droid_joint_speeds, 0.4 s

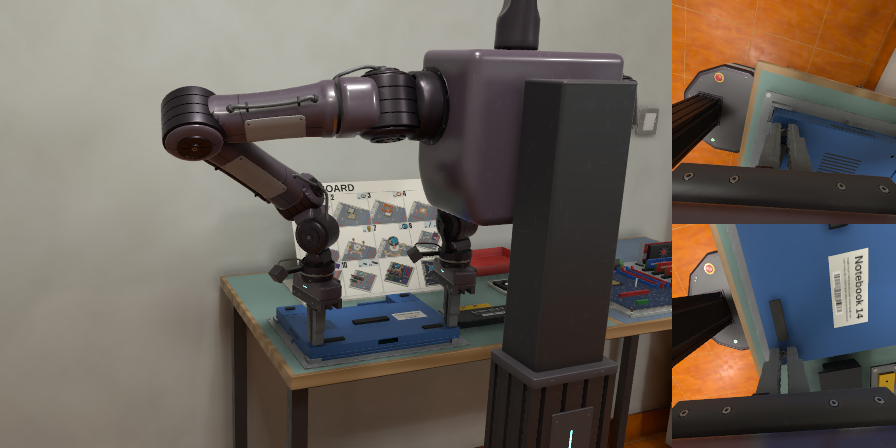R joints 79 9 -119 119 -67 -24 114, 232 -22 45, 0 0 -100, 99 -12 0, 7. L joints 73 79 -119 133 -55 -32 54, 234 277 45, 0 0 -100, 99 17 0, 7. Torso joints 801. Base. Camera -906 702 570, 90 -36 -24, -37 -93 2

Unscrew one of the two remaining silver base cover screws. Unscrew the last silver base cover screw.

[0.16, -0.10, -0.13, 0.02, 0.16, 0.09, -1.21, 0.80, 0.06, -0.01, -0.07, 0.01, 0.02, 0.00, 1.29, 0.80, -0.002, 0.000, 0.000, 0.000]
